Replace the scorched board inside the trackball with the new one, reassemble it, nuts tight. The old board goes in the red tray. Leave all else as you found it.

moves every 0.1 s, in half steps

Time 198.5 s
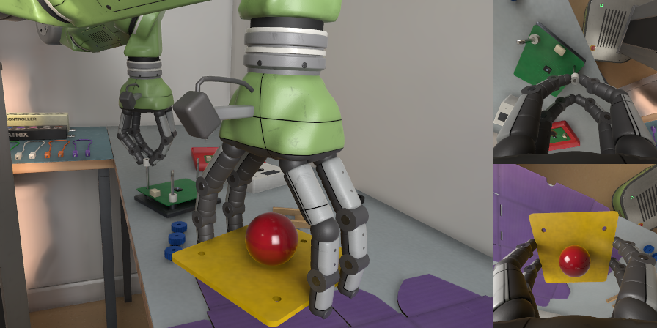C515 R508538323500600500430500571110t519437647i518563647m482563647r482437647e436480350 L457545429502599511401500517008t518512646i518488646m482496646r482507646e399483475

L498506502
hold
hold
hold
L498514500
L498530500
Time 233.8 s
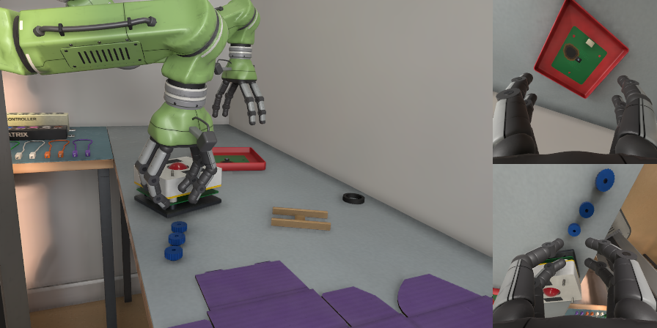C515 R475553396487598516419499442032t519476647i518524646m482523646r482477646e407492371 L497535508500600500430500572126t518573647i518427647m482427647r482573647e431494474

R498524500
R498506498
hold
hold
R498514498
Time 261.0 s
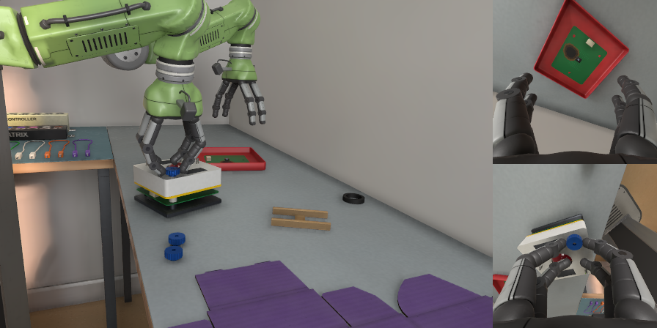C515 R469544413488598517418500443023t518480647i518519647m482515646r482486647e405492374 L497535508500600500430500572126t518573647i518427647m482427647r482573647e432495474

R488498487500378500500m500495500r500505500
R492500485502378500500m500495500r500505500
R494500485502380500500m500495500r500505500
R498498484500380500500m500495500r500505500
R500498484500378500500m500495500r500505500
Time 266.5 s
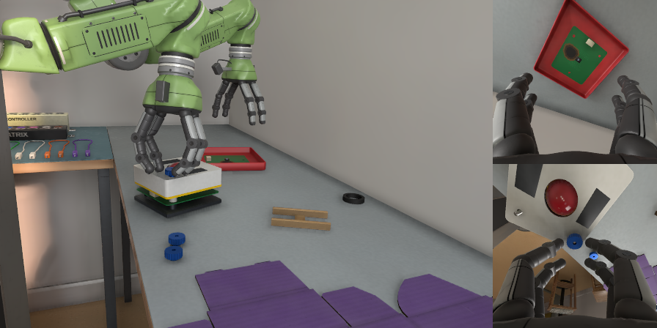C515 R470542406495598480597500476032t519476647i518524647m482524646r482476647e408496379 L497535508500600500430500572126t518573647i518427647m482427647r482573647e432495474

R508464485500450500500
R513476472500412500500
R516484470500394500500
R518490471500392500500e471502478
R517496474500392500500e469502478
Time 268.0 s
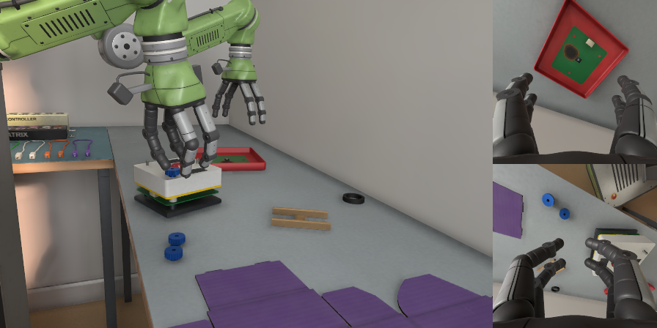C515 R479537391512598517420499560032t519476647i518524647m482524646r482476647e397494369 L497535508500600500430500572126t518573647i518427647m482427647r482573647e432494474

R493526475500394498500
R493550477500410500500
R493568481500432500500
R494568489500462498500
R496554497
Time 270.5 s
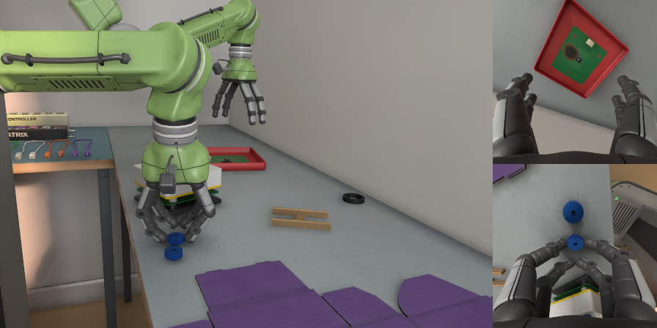C515 R478562386498598521400500493023t519482646i518521646m482508647r482493647e402495368 L497535508500600500430500572126t518573647i518427647m482427647r482573647e431494474

Rt500506498i500491497m500492496r500508496
Rt500512496i500482494m500484491r500517491
Rt500516494i500476491m500478487r500523487
Ri500478491m500479488
hold
hold
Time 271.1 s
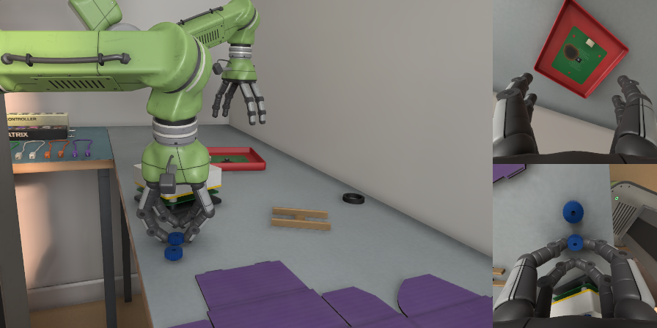C515 R478562386498598521400500493018t519484646i518518646m482506646r482495646e402495368 L497535508500600500430500572126t518573647i518427647m482427647r482573647e431494474

R498478498
R498454498
R496430502500494500500
R491416507500484500500
R482410518500462500500
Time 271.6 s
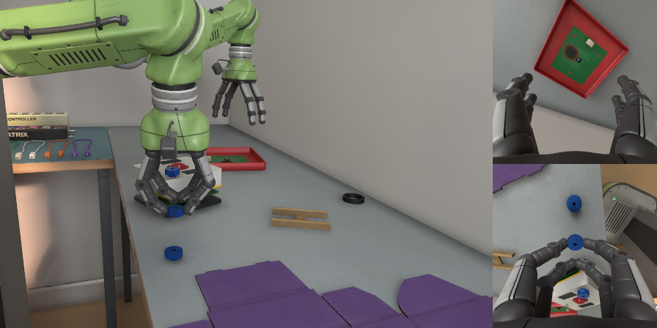C515 R477549387498598521401501488018t519484646i518518646m482506646r482495646e401493368 L497535508500600500430500572126t518573647i518427647m482427647r482573647e431494474

R472418532500440502500
R463446543500416502500
R458474550500400502500
R454494552500392502500
R456500550500390500500
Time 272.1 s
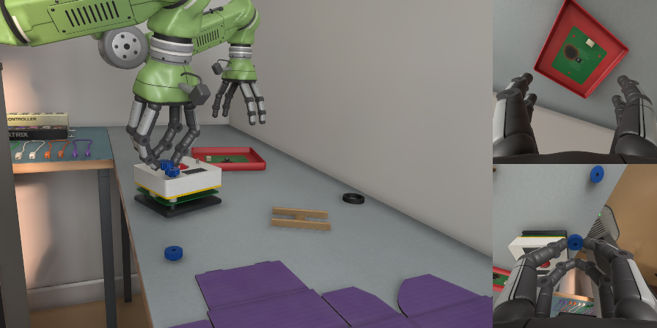C515 R468537398484598513437500422018t519484646i518518646m482506646r482495646e403486371 L497535508500600500430500572126t518573647i518427647m482427647r482573647e431494474

R458502548500390500500
R462502547500392500500
R464502547500392502500
R468502547502392502500
R470502546502390502500
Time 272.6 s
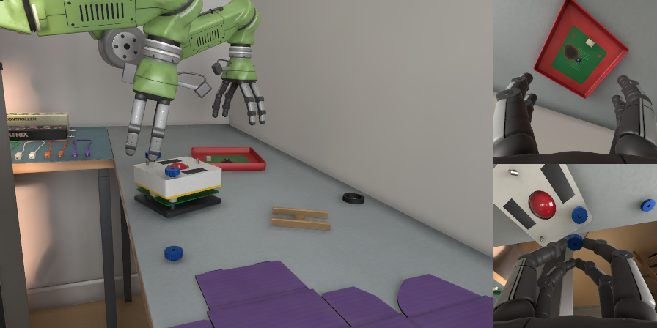C515 R458537411480598493532499405018t519484646i518518646m482506646r482495646e404479376 L497535508500600500430500572126t518573647i518427647m482427647r482573647e431494474

R472502546502394500500
R477502541502410500500
R484500530502432500500
R490500515502462500500
R497500504
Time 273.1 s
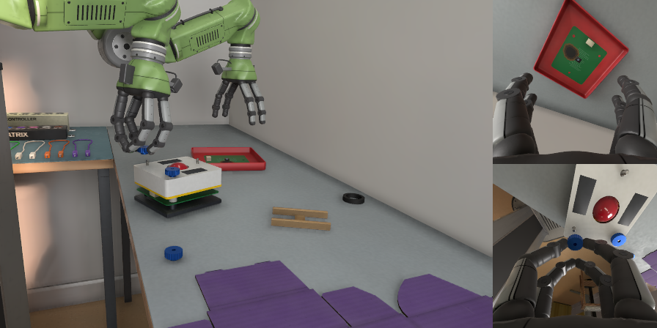C515 R453538420490598482586500450018t519484646i518518646m482506646r482495646e402476380 L497535508500600500430500572126t518573647i518427647m482427647r482573647e432494474

hold
hold
R501504504500500500500e505492505 Le500502500
R501510508
R501514508
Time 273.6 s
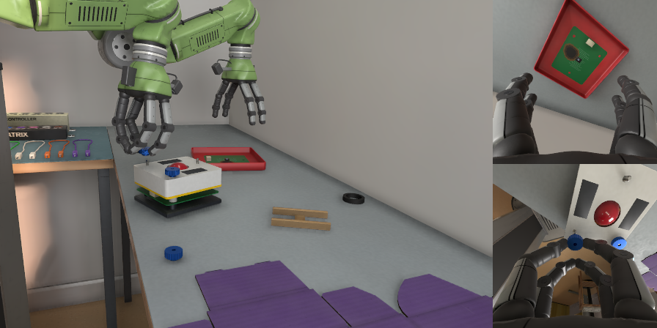C515 R454539421490598482587500450018t519484646i518518646m482506646r482495646e403476381 L497535508500600500430500572126t518573647i518427647m482427647r482573647e432495474

R501514504
R500510502t500516493i500479492
R498510500
R498510498
R498508498
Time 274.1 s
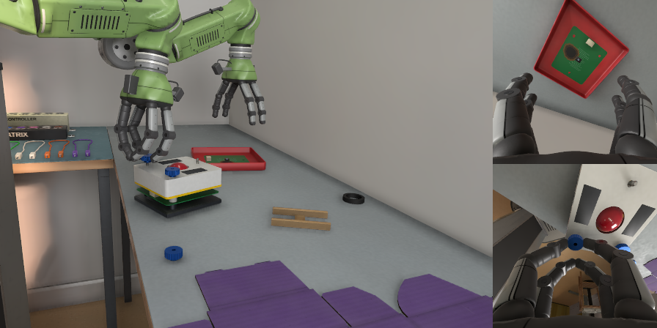C515 R454543422490598482587500450018t519484646i518519646m482506646r482495646e404477381 L497535508500600500430500572126t518573647i518427647m482427647r482573647e432495474

R498504498
hold
hold
R494500503500550500500t500514494i500480492m500481490r500519489
R489500507500598500500t500512495i500482493m500483491r500518490
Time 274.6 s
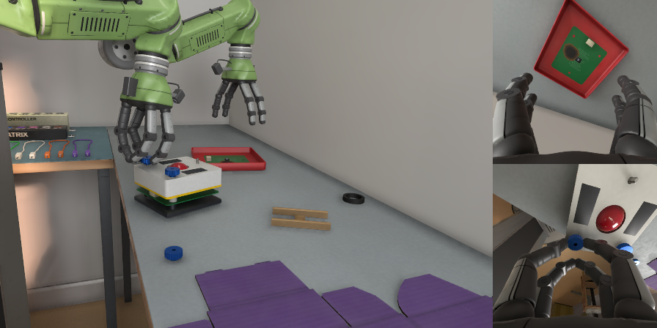C515 R454543422487598483579500439018t519484646i518519646m482506646r482495646e404478381 L497535508500600500430500572126t518573647i518427647m482427647r482573647e432495474

R489502509500618500500i500483494m500484492r500517491
R491504511500620500500t500511496i500484495r500516492
R496504513500622500500i500485495m500485493r500515492
R498502512500622500500t500510496m500486493
R499502510500620500500
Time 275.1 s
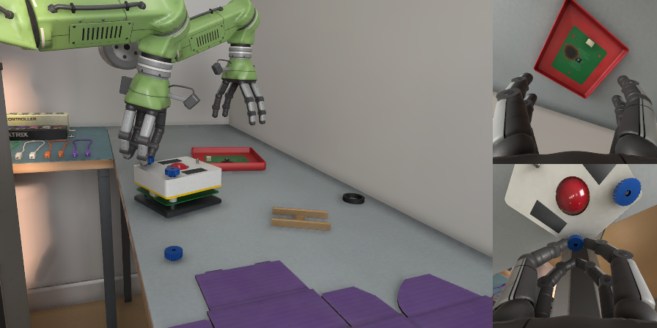C515 R453543426480598504481500402019t518484646i518519646m482506646r482495646e403485378 L497535508500600500430500572126t518573647i518427647m482427647r482573647e432495474

R503504510500620500500i500486495r500514493
R507504509500622500500
R507502507500622500500
R508502503500620500500
R510504501500620500500
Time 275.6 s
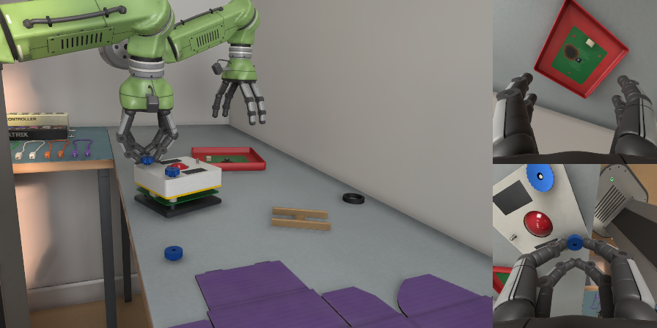C515 R456544429494598520404500472019t518483646i518518646m482506646r482495646e396492373 L497535508500600500430500572126t518573647i518427647m482427647r482573647e432495474

R510502499500622500500
R509502495502622500500
R509502493502622500500
R507502489500620500500i500488496m500487493
R504502487500620500500
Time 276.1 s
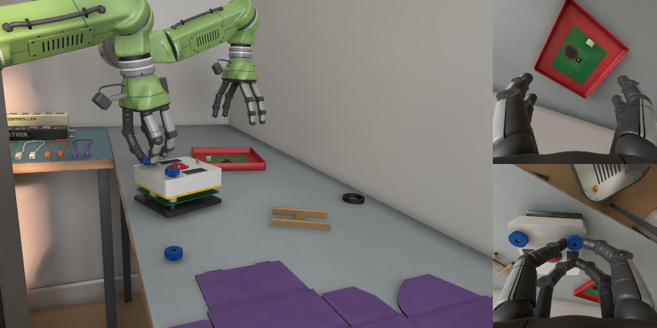C515 R460544428515598514432500573019t518483646i518518646m482506646r482495646e392495370 L497535508500600500430500572126t518573647i518427647m482427647r482573647e432495474

R502502486500622500500
R500502486500622500500
R498502484500620500500
R494502485500620500500
R490502487498622500500
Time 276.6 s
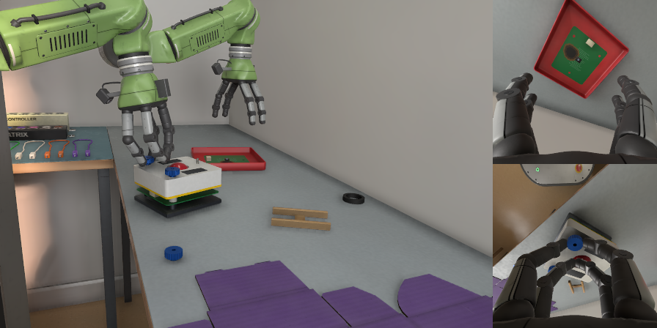C515 R461544423519598493535499594019t518483646i518518646m482506646r482495646e395496374 L497535508500600500430500572126t518573647i518427647m482427647r482573647e432495474

R488500487498622500500
R487500490500622500500t500508497i500491497m500490495r500510495
R485500492500620500500t500503499i500497499m500496498r500504498
R485498496500604500500t500499500i500501500m500501500r500499500
R496498499500522500500t500499500i500501500m500501500r500499500
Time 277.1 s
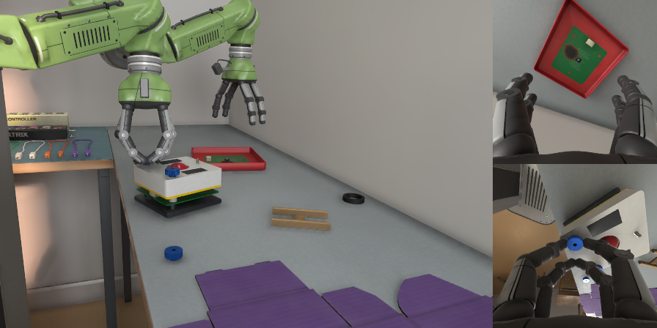C515 R457544421503598480599500514021t518482646i518519646m482507646r482494646e401495380 L497535508500600500430500572126t518573647i518427647m482427647r482573647e432495474

R506498501500434500500t500498500i500501500m500502500r500498500
R510498503500388500500t500498500i500502500m500502500r500498500
R509498507500378500500t500495500i500505500m500507500r500493500
R507498509500380498500t500495500i500506500m500512500r500488500
R506500511500380498500t500498500i500503500m500511500r500487500
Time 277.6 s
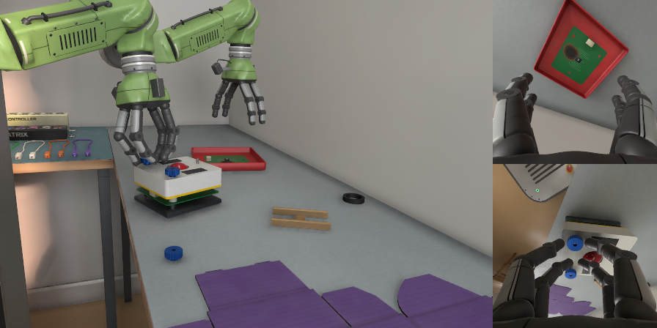C515 R460543423517598489553500585032t518476646i518524646m482514646r482487646e396496375 L497535508500600500430500572126t518573647i518427647m482427647r482573647e432495474

R504500514500380500500t500501500i500500501
R500500514500380500500t500502500i500498500
R496498513502380500500i500497500
R491498511500380500500
R489498509500380498500
